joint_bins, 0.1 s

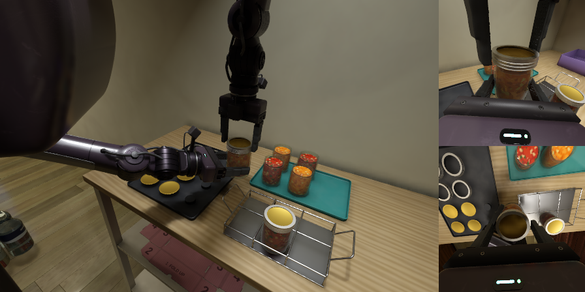R joints -30 147 -24 135 -13 3 -173, 285 -372 216, 0 1 -100, -72 -69 0, 81. L joints 32 -9 -100 63 10 6 37, 284 -377 148, 12 -98 -18, -99 -12 0, 69. Torso joints 933. Base. Camera -192 -203 476, 85 -21 -48, -22 -98 3

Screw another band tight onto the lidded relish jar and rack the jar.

128 128 128 128 128 128 128 188 128 128 128 128 128 128 128 133 128 128 128 128
